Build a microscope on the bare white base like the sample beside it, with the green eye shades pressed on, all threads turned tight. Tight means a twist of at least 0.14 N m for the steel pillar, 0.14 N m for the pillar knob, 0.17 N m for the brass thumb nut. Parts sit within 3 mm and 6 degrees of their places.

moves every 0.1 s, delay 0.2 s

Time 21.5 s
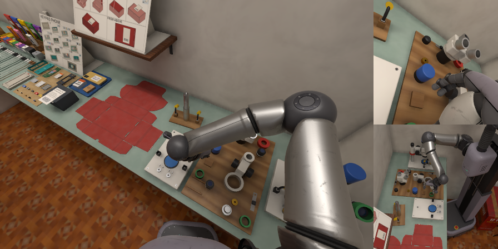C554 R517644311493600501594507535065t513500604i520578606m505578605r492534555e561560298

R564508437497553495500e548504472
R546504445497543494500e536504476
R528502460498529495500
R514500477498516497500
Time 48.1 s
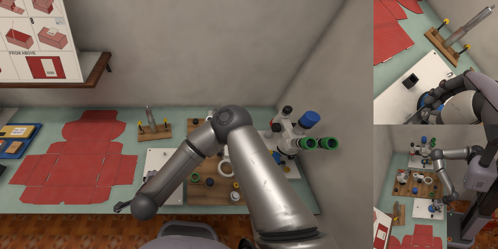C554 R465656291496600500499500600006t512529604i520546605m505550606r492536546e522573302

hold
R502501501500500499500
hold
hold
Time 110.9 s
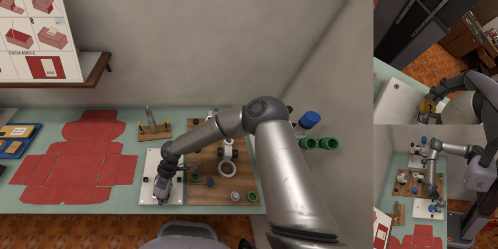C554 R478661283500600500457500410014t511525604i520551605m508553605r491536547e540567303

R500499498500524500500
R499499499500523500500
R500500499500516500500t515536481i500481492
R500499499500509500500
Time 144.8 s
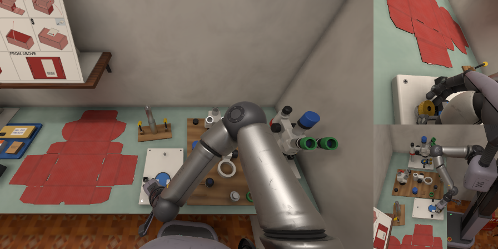C554 R465660283500600500422500562020t513522605i520554606m505555606r492534554e532566303

R500500501500471501500t500507498i499496498m500497498e526509501
R499500500500516501500t500513497i499494497m500495497r500500498
R500500499500550500500t501517495i499491497m499493497
R500500499499565500500r500500497e506560499
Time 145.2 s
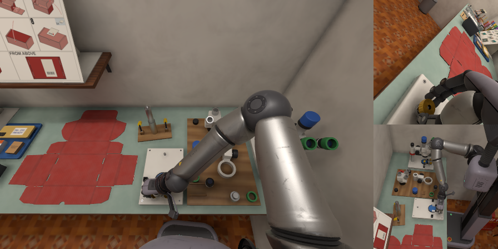C554 R466660283500600500400500509017t513523605i520553605m505553605r492533555e541567303

R500500500499570500500
R499500500500571500500r500500498
R500499500500571500500t503515495r500500498e454538492
R500499500501572500500r500500498e444522492
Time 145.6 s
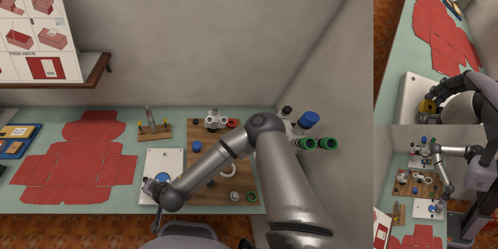C554 R466660283500600499431501572015t512525604i521552605m505553605r492534552e540587302

R499499500501571500500e443513490
R499499500501571499500t503515495r500500498
R499499500501570499500
R500499500500567499500e470522484
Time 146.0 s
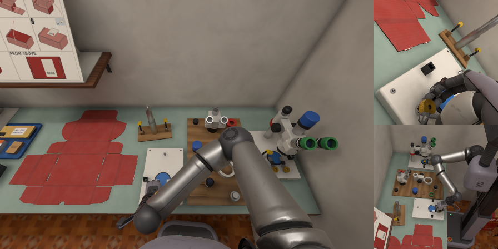C554 R466660283500600499507501600015t512524604i521552605m504552605r492534550e523594299

R500499499501549500500t504516495r500501498
R500499499501527500500e488500496
hold
hold
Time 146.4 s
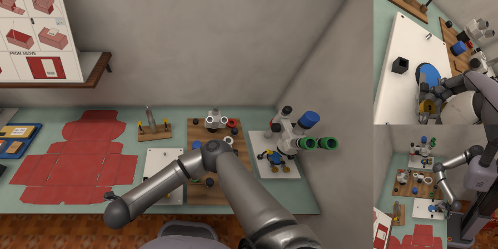C554 R466660283500600500569500572015t512525604i521552605m504553605r492534548e516600295

Ri498492497r500501499
hold
R499499500500490500500t501509498i499495499m500497499r500501500
R499498500500468500500t500501500i500499500m500499500r500499501
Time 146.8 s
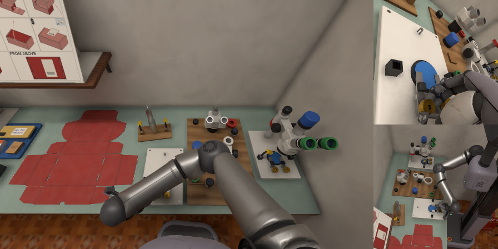C554 R466660283500600500573500569015t513525604i520552605m504552605r491535547e515600295

R500498500500448500500t500498500i500501500m500501500e511469514
R500498500500436500500t500497500i500502500m500502500
R500499500500432499500t500497500i500504500m500504500
R500499499500431499500t500496500i500504500m500504500e525454514
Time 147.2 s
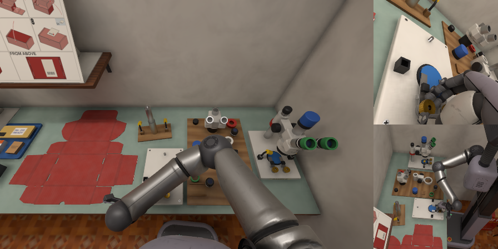C554 R466660283499600500541500591018t513523604i521554606m504554605r492534548e518591299

R500499499500430499500
R501499499500430500500t500499500i500503500m500502500r500500502
R501499499500430500500t500506500i499494500m501495500r500499508
R501499498499431500500t500506500
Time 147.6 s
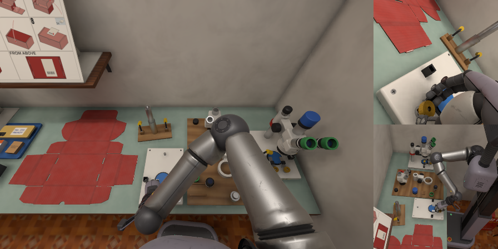C554 R466660283500600500462500592026t513519604i521558606m504558605r492534548e526575303

R501500498499431499500m501495500e530472499
R501501499499431499500t499499500i500493500m500494500e525480499
R500501500500451501500t500504499i500496499m500497499e523498500
R499500500500493502500t500510497i499493497m500495497r500500498e528523502
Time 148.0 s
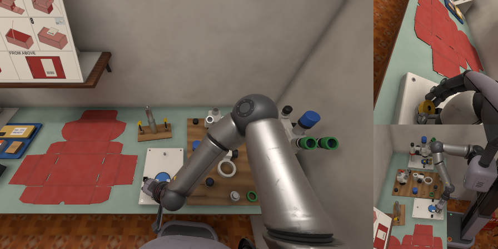C554 R466660283501600500406501535018t513523605i520553606m505554606r492533555e536563303

R500501499499534501500t501517495i498491496m500493496
R500501499499559500500m500494497r500500497e515560500
R500500500499568499500t502517495
R500500500500571500500t503516495r500500498
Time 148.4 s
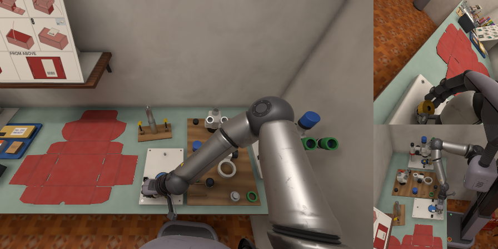C554 R465660283500600500405500530015t512524604i520551605m505552605r492533554e543575303

R500500500500571500500t504516495r500500498e462548492
R500500499501571500500e447528493
R500500499501571499500r500500498e442518491
R499500499501570499500e448517488
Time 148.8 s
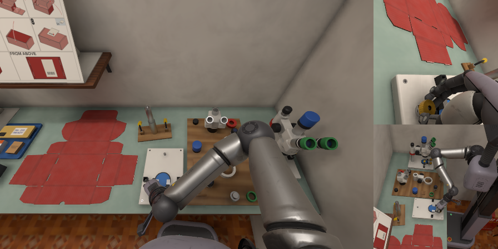C554 R466660283500600499456501590015t512524604i520552605m506552605r492533551e534591301

R499500499501570500500i498491497r500501498
R500500500501570500500e468525483
R500499499500550500500t502509498i499495499m500496499r500500499e476509490
R499499499500507499500t500501500i500499500m500499500r500499501
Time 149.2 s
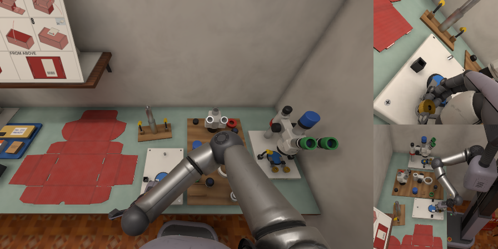C554 R466660283500600500536500593015t512524604i520552605m506553605r492534549e519598297

R499498500500466500500t500499500i500501500m500501500
R500498500500441500500t500497500i500502500m500502500e513460515
R500498499500433500500t500496500i500504500m500504500
R500499499500431500500
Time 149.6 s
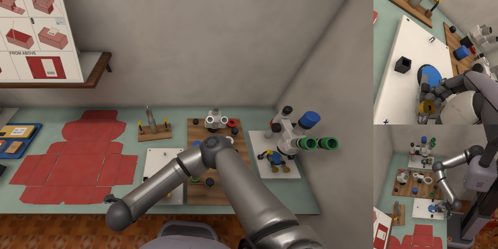C554 R466660283500600500541500591019t512522604i520553606m505554605r492533550e518591299

R500499499500430500500i500505500m500503500r500500501
R500499499500430500500m500502500r500500503
R500499498500430500500t500506500i500493500m500495500r500501505
R501500498500430500500i500493500
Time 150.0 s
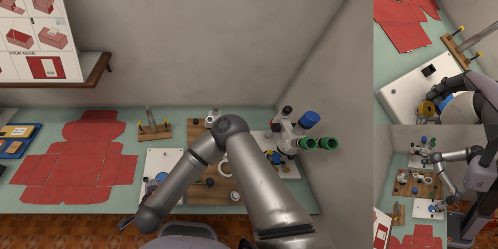C554 R466660283500600500462500592026t512519604i520558606m506558605r492533550e526574303

R501500499500430500500i500493499e531474499
R501501500500431500500t500499500i500492499m500494500e526481499
R500501500500451500500t500505499i499495499m500497499e523499500
R500500500500494501500t501511497i498493498m500495498r500500498
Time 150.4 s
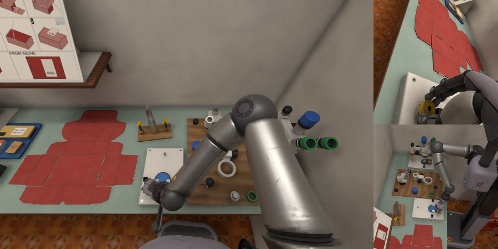C554 R466660283501600500406500535018t513523605i520553606m506554606r492534555e536564303

R500501499499535501500t501517494i498491496m499493496
R501500499499560500500t501517495r500500498e517561500
R501500500499568500500t503518495i499491497m499493497r500500498
R500500500500570500500t503516495m500492497r500500498
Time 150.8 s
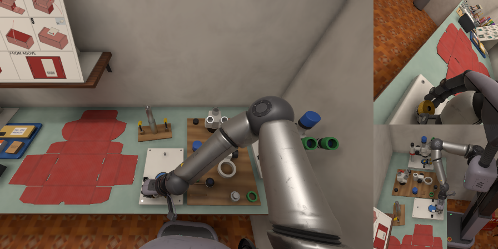C554 R466660283500600500405500530015t511524604i520551605m505552605r492534553e544575303

R500500500500571500500r500500498e462546493
R500500500500570500500e446525493
R500500500500570499500t504516495i497490497r500500498e441515491
R500500500501570499500e448516488
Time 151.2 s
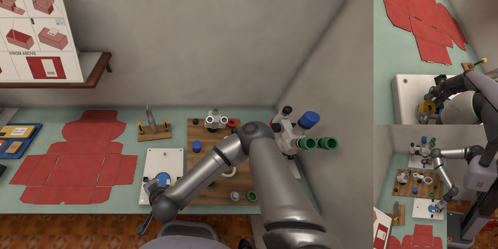C554 R466660283500600499457501590015t511525604i521551606m505552605r492534551e534591301

R500500499501570499500
R500500499501570500500r500501498e467527482
R500500499501559500500e475516487
R500500499500538499500
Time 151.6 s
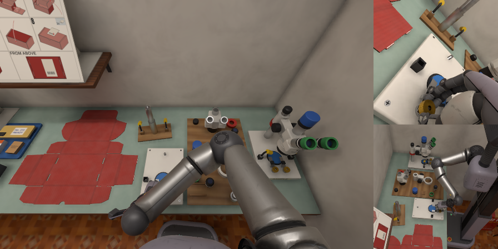C554 R466660283500600499527501596015t512524604i521551606m505552605r492534550e522596298

hold
R499500499500505500500r500501499
Rt503512497i498492497m500495498
hold
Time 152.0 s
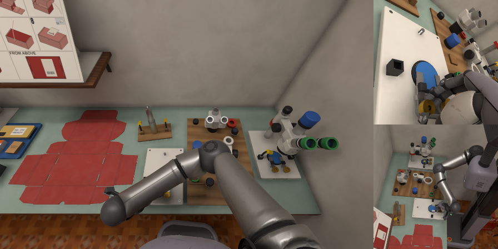C554 R466660283500600500573500569015t512524604i521551606m505552605r492535548e515600295

R500500499500497500500t502510498i498493498
R499499500500479500500t501504499i500497499m500498499
R499499500500458500500t500499500i500501500m500501500
R499498500500441500500t500498500i500502500m500502500e514463516
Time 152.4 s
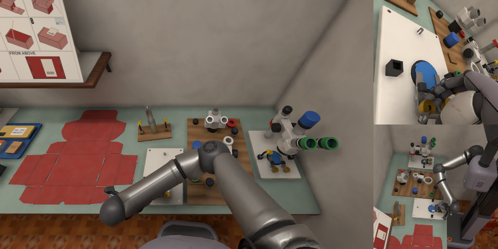C554 R466660283500600500571500570016t512524604i520552606m505553605r492536547e515599295

R500498500500433500500t500497500i500503500m500503500
R500498499500430500500t500496500i500504500m500503500
R501499499500430500500t500495500i500507500m500504500r500499504
R501499499500431499500t500497500i499505500r500498505e529453509
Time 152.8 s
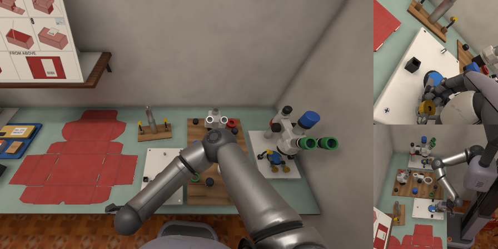C554 R466660283500600500512500599021t512521605i521554606m505556605r492536547e521585301

R501499499500431499500t500505500i499494499m500496500r500498508
R500499498500431500500t500507500
R500500499499430500500m500495500e532467500
R501501499499430500500t500501500i500495500m500494500e530477499
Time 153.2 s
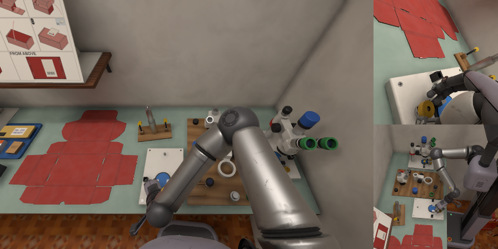C554 R466660283500600500436500577023t512520605i520556606m505556606r492534554e530570303

R501501500499435500500t500502499i500499500m500498499e519486498
R500500500500472501500t500508498i499496499m500496498r500500499e525509501
R500500500500516501500t501514496i499493497m500493497r500500497
R500501500500550501500t501516495i499491497m500493497
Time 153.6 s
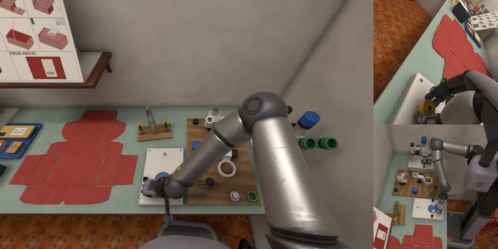C554 R466660283501600500400501509018t513523605i520553606m505554606r492534556e538564303

R500501500499565500500t501517495m499493497e505562498
R500500500499570500500r500500498
R500500500500571500500t503515496m499492497r500500498
R500500500500571500500r500500498e454536493
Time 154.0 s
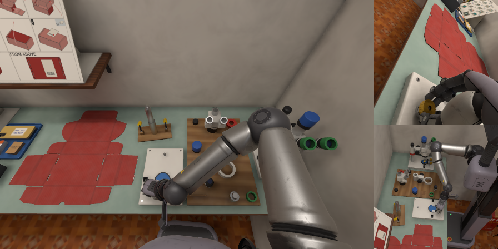C554 R465660283500600500418500557015t511524604i521552605m505553605r492534553e542583303

R500500500500571499500e443518493
R500500500501571499500m500493497r500500498e442511491
R500500500501570499500
R500500499501570499500
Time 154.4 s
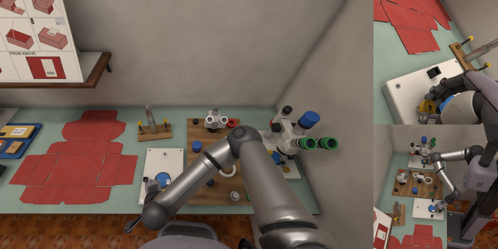C554 R466660283500600498486501599015t512524604i521552605m505552605r492534551e526592300

R500500499501565500500t502513496i498494498m500495498r500500499e472521485
R500499499501528500500t501505499i499498499m500498499
R499498499501484500500t500499500i500501500m500501500r500500501
R500498500500450500500t500498500i500502500m500502500r500500501
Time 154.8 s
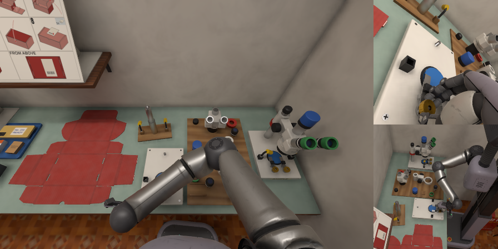C554 R466660283500600500560500580015t512524604i520552605m505553605r492534549e517599296

R500498500500436500500t500497500i500503500m500503500e517456516
R500498499500431499500t500496500i500504500m500503500
R500498499500430499500t500496500i500505500m500504500r500500502
R501499499500430499500t500498500r500500504
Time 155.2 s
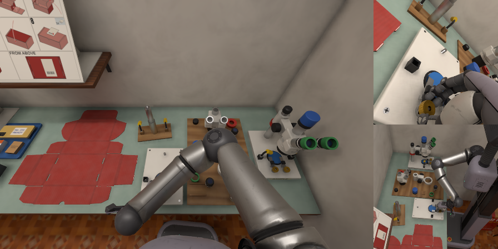C554 R466660284499600500512500599021t512521604i520555605m505556605r492534550e521585301

R501499499500431500500t501505500i499496500m500496500r500500505
R501500498500431500500r500500504
R500500498499430500500t500506500i500495500e533470500
R501501499499430500500t499500500i500495500m500495500e530478499
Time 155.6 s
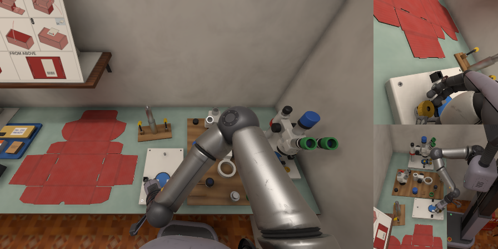C554 R466660283500600500436500577023t512521605i520556605m505556605r492534554e530569303

R501501500499435500500t500499500i500495500m501500500e522485499
R500500500500472501500t500504499i500498499m500499499e525509501
R499500499500516501500t501510498i499495498m500496498r500500499
R499501499499550501500t501516496i498493497m500493497r500500497
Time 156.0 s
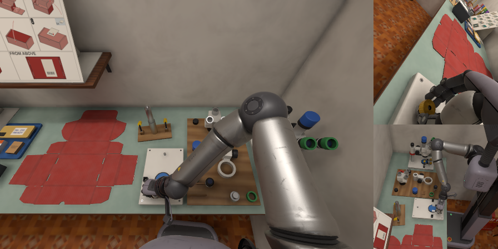C554 R466660283501600500400501509019t513522605i520554606m505554606r492534555e538564303

R500500499499565500500i499494498e506562498
R500500500500570500500t503516495i499493498
R500500500500571500500m500493497r500500498
R500500500500571500500r500500498e455537493
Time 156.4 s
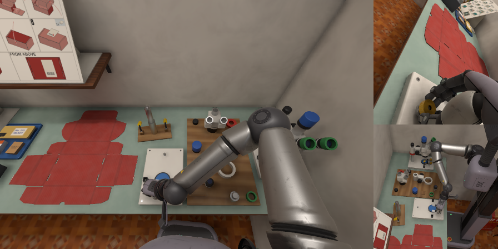C554 R465661283500600500418500557016t511525604i520553605m505553605r492534553e542583303

R500500500500571500500r500500498e444519493
R499499500501571499500e441511491
R499499500501571499500t503515495r500500498
R499499500501570499500
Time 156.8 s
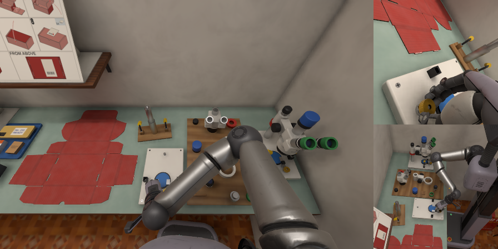C554 R466660283500600499486501599015t512525604i520553605m506553604r492534551e527592300

R500499499501568500500e471522484
R499499499501549500500r500501498
R499499499501527499500
R499499500500510500500
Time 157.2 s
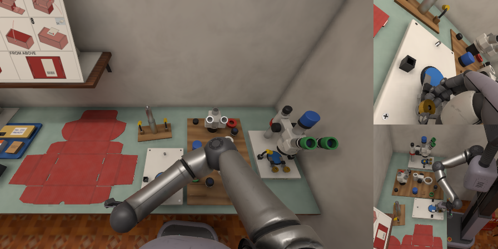C554 R466660283500600500561501579015t512524604i520552605m506553605r492534549e516600295

hold
Rt504515495m499493497r500501499
hold
R500499500500490500500t502508498i499496499m500496499
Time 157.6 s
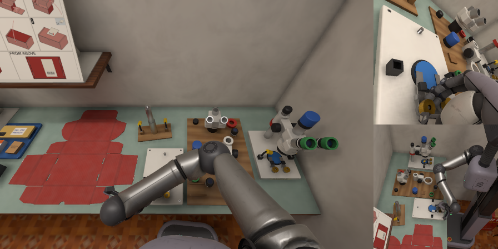C554 R466660283500600500573500569015t512525604i520552605m506553605r492535547e515600294

R500499500500468500500t500501500i500499500m501500500r500499501
R499498500500448500500t499498500i500501500m501501500r500499501
R499497500500435500500t499497500i500502500m500503500e515457517
R500497500500431499500t500497500i500504500m500504500
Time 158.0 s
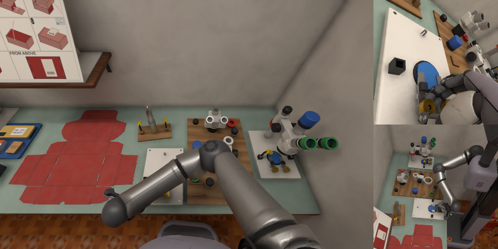C554 R466660283500600500558500582017t512524604i520553606m506554605r492535547e517595297

R501498499500431499500t500497500i500504500
R501499499500431500500t500497500
R501500498500431500500t500499500i500503500r500500501
R501500498500430500500t501506500i499494500m499495500r500499508
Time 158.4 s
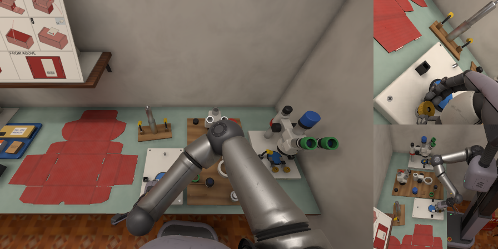C554 R466660283500600500481500598025t512520604i520557606m506558605r492535548e524578302

R500500498500430500500t501506500e531462501
R501501499500430500500m500495500e534474500
R501501500499431499500t500499500i500493500m500495500e526480499
R500501500499451500500t500504499i500496499m500498499e523497500
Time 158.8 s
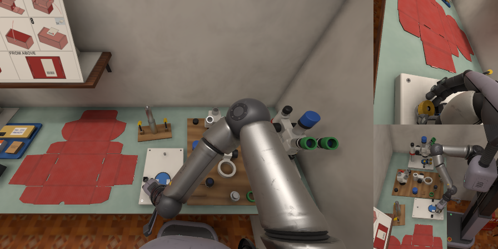C554 R466660283500600500415500553018t513523605i520553606m505554605r492534554e534565303

R499500500499494501500t500510497i499493497m500495498r500500498
R499501499500535501500t501517495i498490496m500494497
R500500499500559500500i498492497r500500497e515560500
R501500500500568500500m500494497
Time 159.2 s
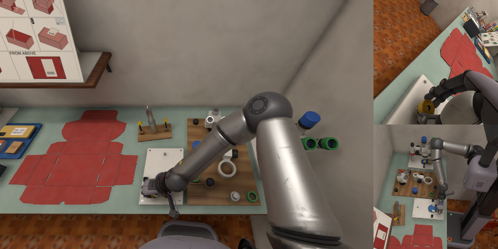C554 R466660283500600500401500514016t513523604i520551605m505552605r492534554e543570303

R500500500500571500500i499492497r500500498
R500500500500572500500t504515495i499491497r500500498e464547493
R500500500500571500500e447526493
R500500500500571500500r500500498e441512492
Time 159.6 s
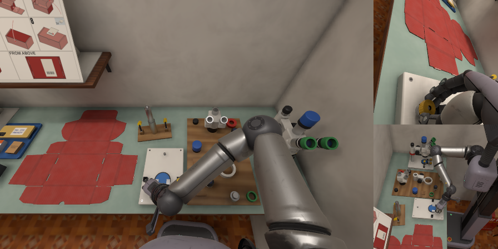C554 R466660283500600500439500579015t511524604i520551605m506553605r492534552e539589302

R500500500501570500500e448515488
R500499499501570500500r500500498
R500499499501570499500e469528482
R501499499500554499500t504509498i499496499m499496499e476514488
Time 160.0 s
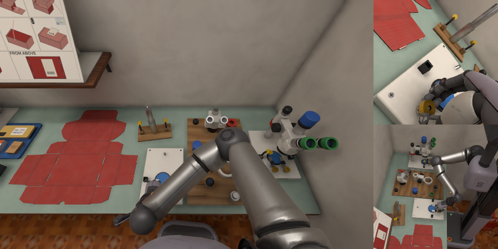C554 R466660284499600499517501599015t510524604i521551605m506553605r492534550e522596298

R500498499500522499500t502500500i499500500m500499500r500500501
R501498499500492500500t503498500i500502500m500500499
R501497499501474500500t503497500i500503500m500501499
R501498499500467500500t502496500i500503499m500503499
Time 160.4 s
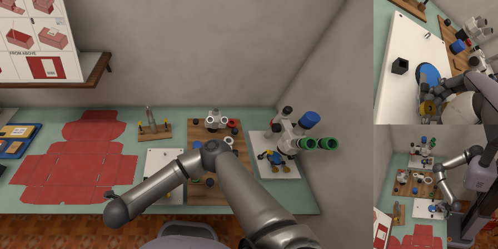C554 R466660283500600500564500577017t508524604i521552606m506555605r492534549e517597296

R500498499500465500500i500503500
R499499500500465500500t500498500e510480508
R500499500500465500500t501500500i500504500r500500502
R500500500500466500500t502504501i499495500m499497501r500500506
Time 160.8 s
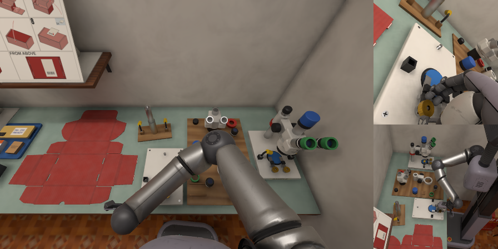C554 R466660283500600500531500595024t510520604i521555605m506557604r492534550e518590299

R500500499500466500500
R500501499500466500500t502504501i499495500m500496501
R500501499500466500500t501505500i499499500m500495500
R500501500500481500500t501500500m500495500
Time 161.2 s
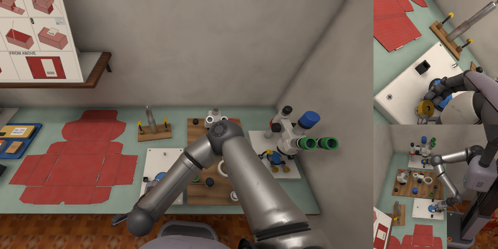C554 R466660283500600500491500600019t512522605i521553606m505555605r492534555e522582301

R500501500500513500500t500504499i499497499m500498499
R500501500500538500500t500510497i499493498m500497498r500500498e488530494
R500501499500546500500t500516495i499491497m500495497
R500500499500543500500t502517495m500493497r500500497
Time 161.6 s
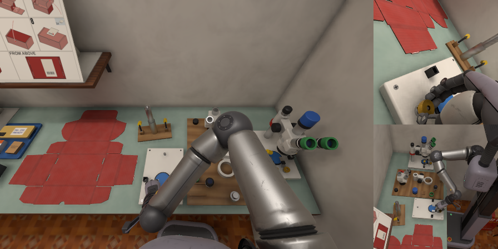C554 R466660283500600500480500598017t513523605i520553606m505553606r492534556e522582301

R501500500500538500500t504516495
R501500500500531500500t506516496r500500498
R501500499500520500500r500500498
Rt507515496m499492497r500500498
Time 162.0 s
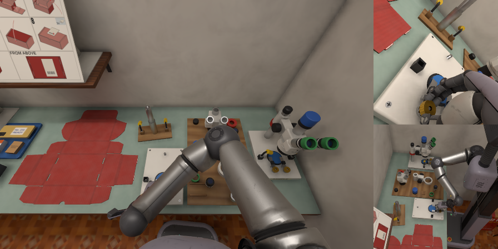C554 R466660283500600500529500596015t509525604i521551605m506554605r492534553e518591298

hold
Rt508515496r500500498
hold
R501500500500502500500
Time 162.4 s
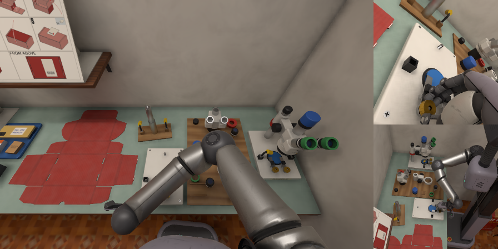C554 R466660283500600500541500591015t509525604i521551605m506554605r492534550e517593298

R501500500500519500500t508515495r500501498e497514494
R501500500500538500500
R501500499500537500500
R501500499500523499500
